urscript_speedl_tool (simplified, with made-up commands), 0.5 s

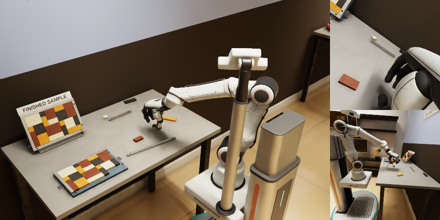R -55 1068 1613, -9 99 9, -61 -13 78, 17, tips 24 39 155, 24 94 157, 9 62 106, -14 57 94, -30 55 84. Base. Camera 1982, 1 52 86, 100 -2 0

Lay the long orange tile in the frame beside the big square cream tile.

speedl(in_tool([-0.127, 0.042, 0.028, 0.05, -0.08, 0.72]), a=5)
rq_move(224)
set_thumb([0.000, 0.000, 0.000])
set_index([0.000, 0.000, 0.000])
set_middle([0.000, 0.000, 0.000])
set_ring([0.000, 0.000, 0.000])
set_little([0.000, 0.000, 0.000])
set_base([0.000, 0.000, 0.000])
